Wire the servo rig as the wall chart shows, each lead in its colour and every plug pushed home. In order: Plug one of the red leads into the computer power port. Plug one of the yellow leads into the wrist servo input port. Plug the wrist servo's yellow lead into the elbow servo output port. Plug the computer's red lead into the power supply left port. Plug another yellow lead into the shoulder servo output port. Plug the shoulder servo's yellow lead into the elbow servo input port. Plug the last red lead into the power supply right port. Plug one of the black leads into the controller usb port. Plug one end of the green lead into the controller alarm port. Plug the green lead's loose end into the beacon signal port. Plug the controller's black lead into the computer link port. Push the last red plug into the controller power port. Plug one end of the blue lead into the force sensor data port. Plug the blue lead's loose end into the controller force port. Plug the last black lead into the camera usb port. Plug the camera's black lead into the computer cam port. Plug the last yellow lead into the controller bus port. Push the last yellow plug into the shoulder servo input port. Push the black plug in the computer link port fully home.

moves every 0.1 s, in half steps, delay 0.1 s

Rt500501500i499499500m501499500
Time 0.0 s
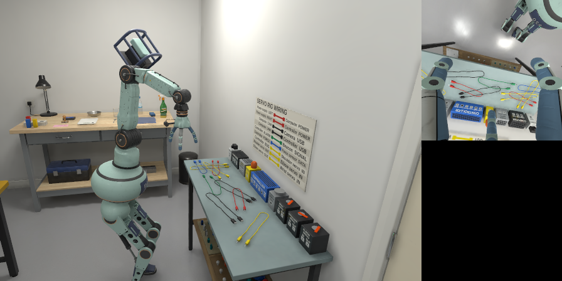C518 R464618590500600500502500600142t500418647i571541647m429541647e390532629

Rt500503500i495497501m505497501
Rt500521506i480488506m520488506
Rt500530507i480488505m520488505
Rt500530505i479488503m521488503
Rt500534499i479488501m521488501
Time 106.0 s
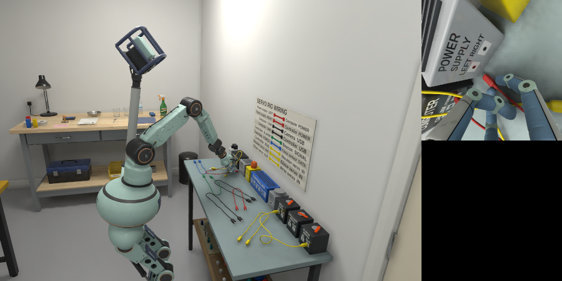C518 R546694669557580519424560474026t500529602i515507646m485508646e473574621

Ri500503502m501503502
R502506499i500505502m501505502
Ri501507502m501506502
Ri501508502m500508502
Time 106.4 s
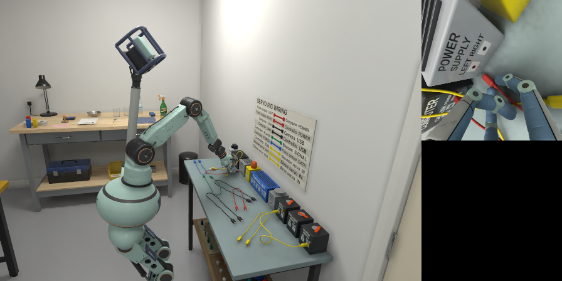C518 R546694669557580519424560474025t500529602i514507647m485507647e473574621

R501508502i502509502m500509501
hold
R500510500
Ri486491494m515491492
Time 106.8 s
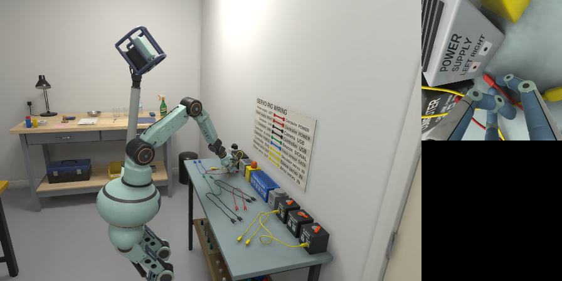C518 R547694669557580519424560474026t500529602i515509647m486509647e473574621

Ri483490490m517489490
hold
Ri488496493m511495493
Ri489498494
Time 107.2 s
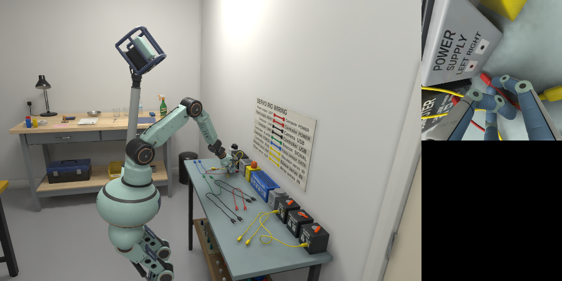C518 R546695669557580519424560474016t500529602i509503644m492503643e474575621

Rt500500499m511497494
hold
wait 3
Rt500500501i483493489m516492489
Ri483493488m516491488
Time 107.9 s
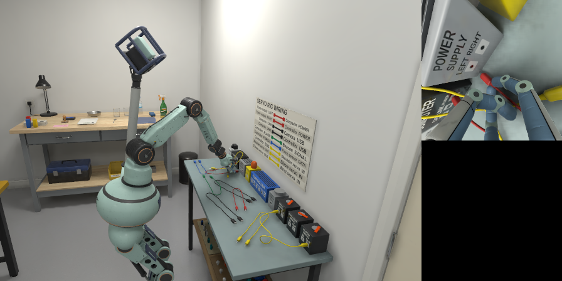C518 R546695669556580519424560474016t500529601i510503644m492504643e474575621

hold
Rm516493489
Rt500499498
Ri483496490
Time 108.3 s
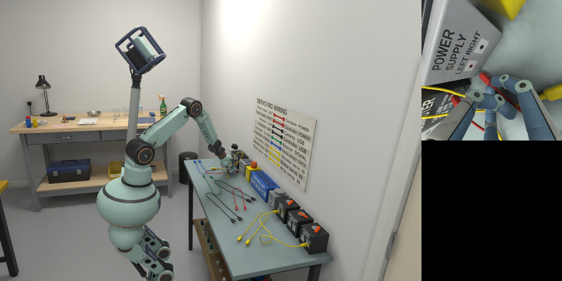C518 R546695669556580519424559474015t500529602i510501643m492502642e474575621

hold
hold
hold
R500482500500500500500
R497466499498500501500
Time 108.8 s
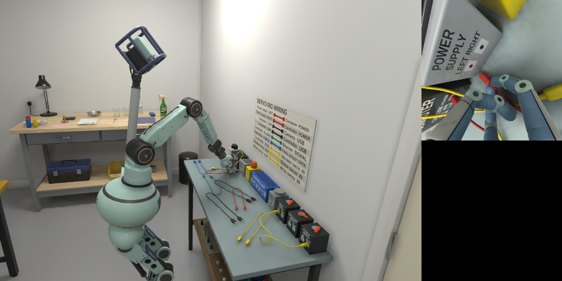C518 R546695669556580519424559474015t500528600i510501643m492502642e474575621

R493462499497502504500
R487468496497504506500
R486476491497504506500
R488484490497504508500
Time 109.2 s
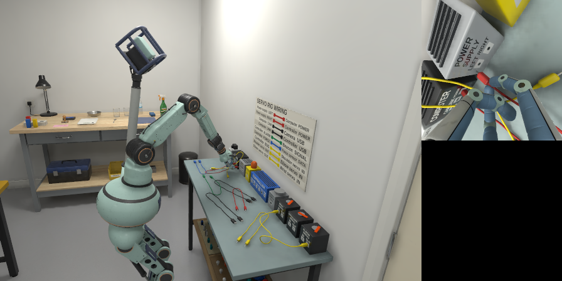C518 R544687668554583516421556474014t500528601i509499642m492499642e470569619

R492490489498502510500
R494496489497502508500
R497500490497502508500
R497502495498502505500
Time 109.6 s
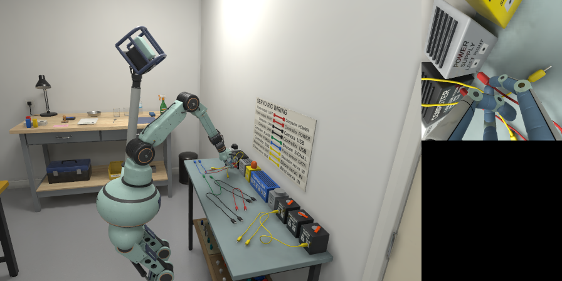C518 R542686666549586514418551475014t500528600i509499642m492499642e469567617

R498502496499502503500
hold
hold
hold
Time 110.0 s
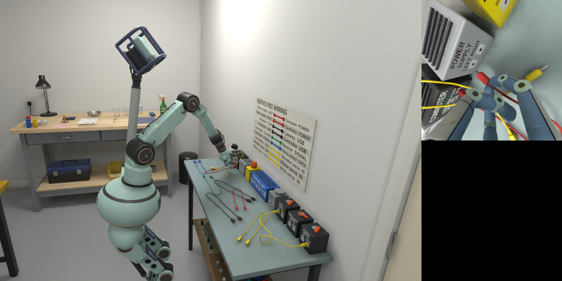C518 R541686665547587513416549476014t500528600i509499642m492499642e469567617

R503504501501502497500
R505510502500504496500
R508512503501504493500
R508512503501504493500
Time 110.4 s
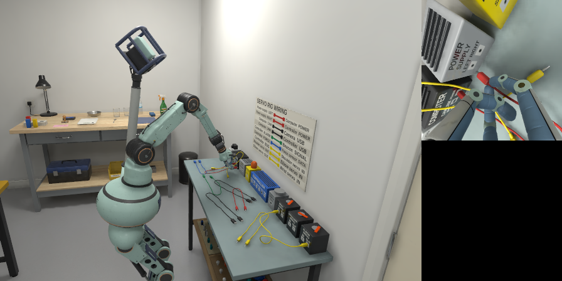C518 R542687666550586512417551477014t500528600i509499642m492499642e470568618

R511510503501502493500
R513506504502502495500
R513504504
R513502502
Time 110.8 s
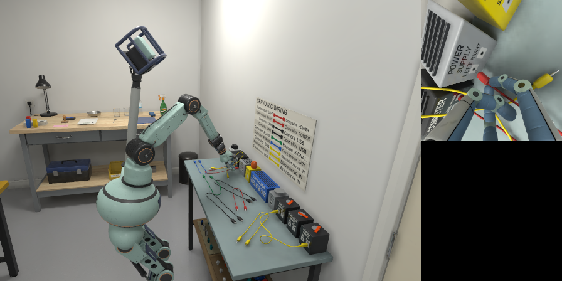C518 R545689666554584512419555479014t500528600i509499642m492499642e471570620

R513500502
R511498503
R508498503
hold
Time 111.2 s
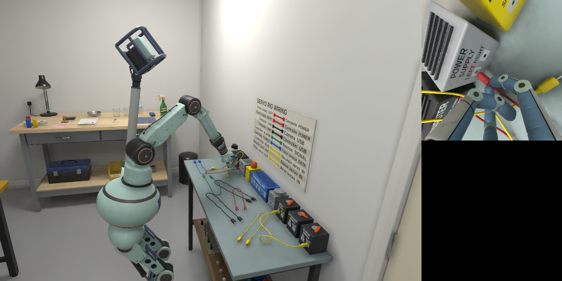C518 R547689667553584512419555479014t500528601i509500642m492500642e472571620

R505500502
hold
hold
R505498502
R509498500
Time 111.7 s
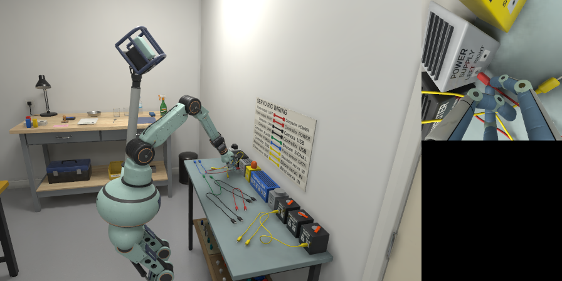C518 R547689667553584512419555479014t500528600i509500642m492500642e472572620

R513496500
R513494502
R512494505
R511496508
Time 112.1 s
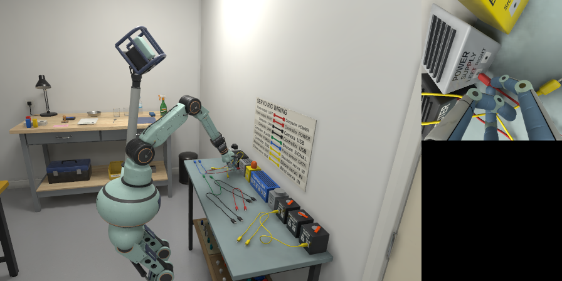C518 R548689667553584512419555479014t500528600i509502643m492503642e472572620

R511500508
R512502505
R513504502501500497500
R513500500
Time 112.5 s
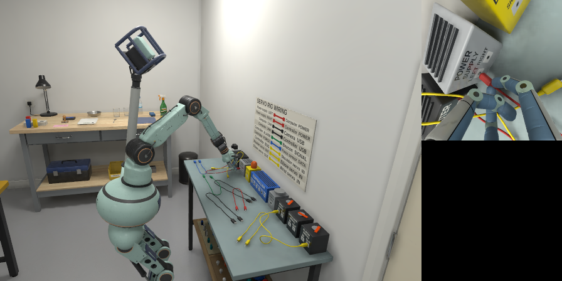C518 R548689667553584512419554479015t500528600i509504643m492504643e472572620

R513496500
hold
R512496505
R511498508
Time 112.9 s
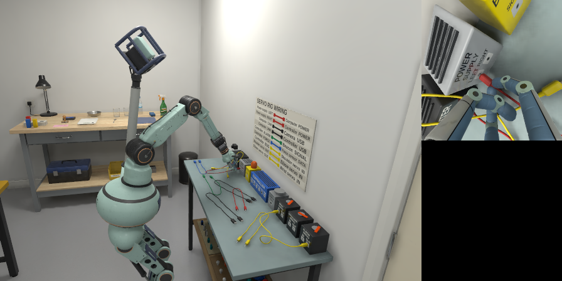C518 R549689667554583512419555480015t500528600i509504643m492504643e473572620

R508500507
R512502505
R513504502
R512502501
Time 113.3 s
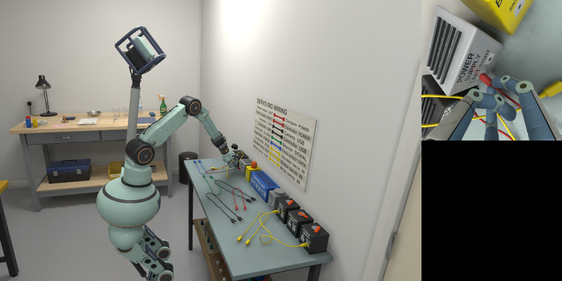C518 R549689667554583512419555480015t500528601i509504643m492504643e473572620

R513500500
R514498502
R513498504
R513500507
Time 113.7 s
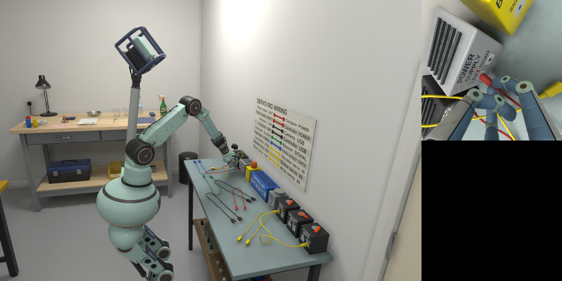C518 R549688667554583512419555479016t500528600i509505643m491505643e473572620

R511502508
R512502505
R513502504t500501502
R515502503
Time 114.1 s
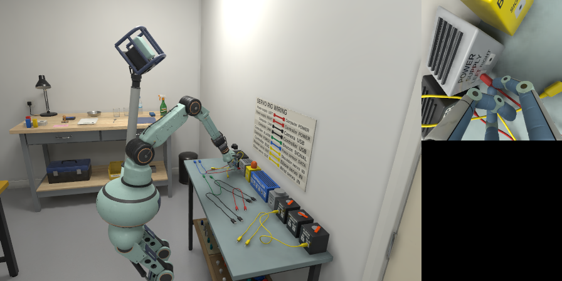C518 R549688667554583512419555480016t500528600i509505643m492505643e473572620

Rt500500499
hold
hold
R513504504
R508504503
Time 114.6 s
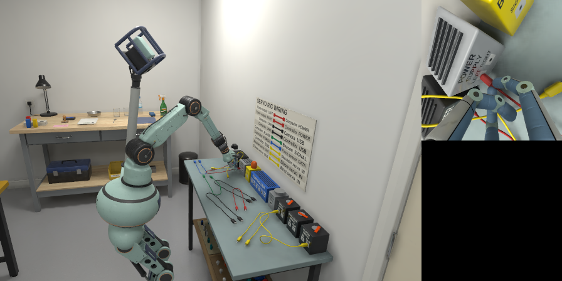C518 R549688667554584512419555479016t500528600i509505643m492506643e473573620

R503504501
R498504501
R496502500
R495500498
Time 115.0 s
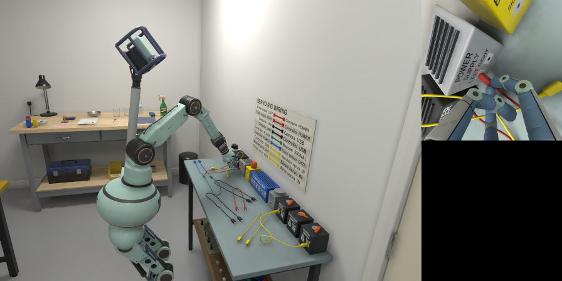C518 R549689667554583512419555480014t500528600i509501643m492501642e473572620

R495500498t500501503
R495500498t500501500i484498491m516496490
Rt500500499
Ri485500492m516498491
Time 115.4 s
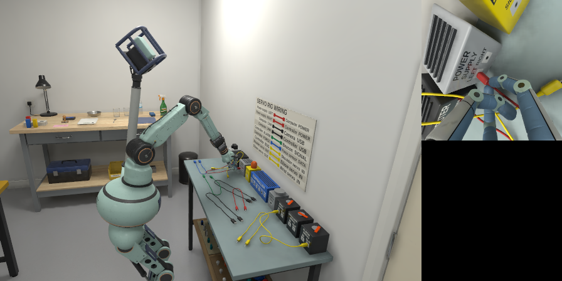C518 R548689667554583512419556480015t500529601i508498642m492498642e472572620

Rt500499500
Rt500500501
hold
Rt500500502i506504502m496503502
Ri509505500m491505500
Rt500500501i508505499m492505499
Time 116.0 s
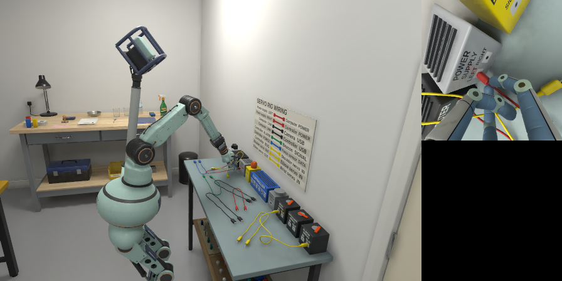C518 R548689667554583512419556480016t500528602i511500642m490499642e472572620

Ri510507502m490507501
Rt500500498i503506504m496506504
Ri499504504m501504504
Ri496502502m503502503
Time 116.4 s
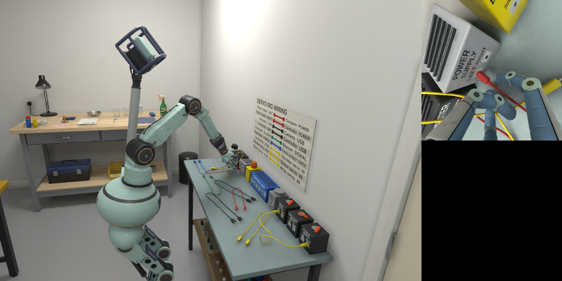C518 R547689667554583512419556480030t500528601i519507645m481507644e472571620

hold
Ri498500501m502500501
Rt500500501
Rm501500500
Rt500500502
hold
R497496499
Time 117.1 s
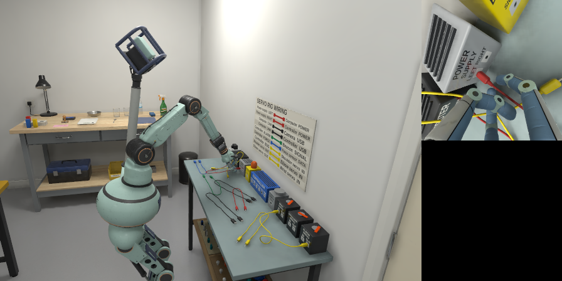C518 R547689667554583512419556480026t500528602i515508647m485508646e472571620

R486480498501494502500
R473462496501488502500
R471466497501478502500
R478478500501468502500
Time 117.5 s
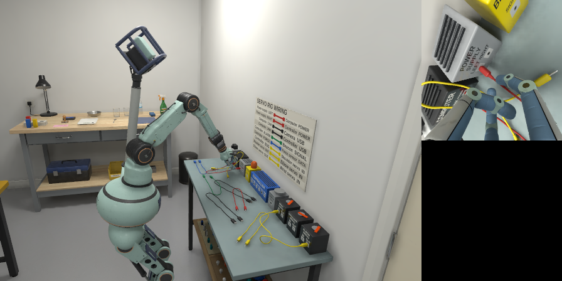C518 R543683667553583516421555474026t500528603i515508647m485508646e469567618

R484488504503466501500
R487490505503464501500
R486492503503464501500
R487490505504464500500
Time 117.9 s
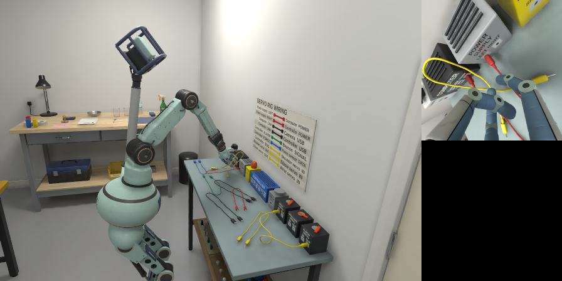C518 R540680668546583531430555455026t500528603i515508647m485508646e468562613

R486494503505464502500
R486494503504464503500
R487492505503464501500
R487492505504464500500
